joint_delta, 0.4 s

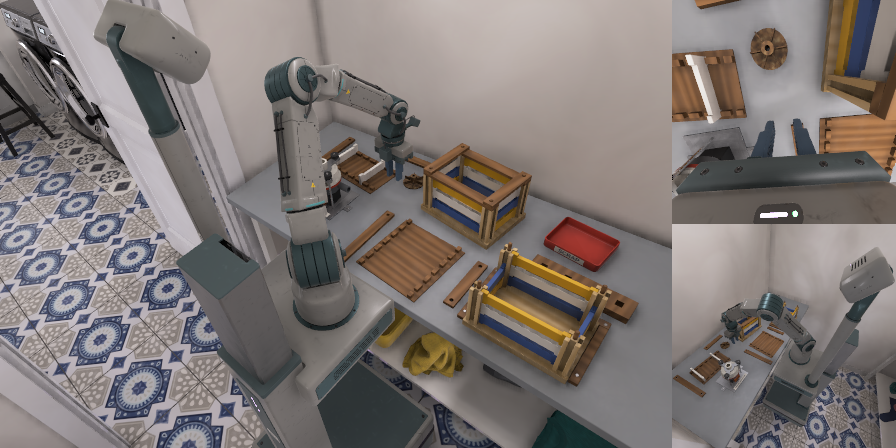R joints -52 36 -46 108 33 51 -7, 521 141 115, -1 0 -100, -8 -100 0, 26. Torso joints 542. Base. Camera -327 -549 975, 47 55 -69, 67 -73 -13

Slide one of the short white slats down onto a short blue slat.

R479612535332538557612500 B500500500
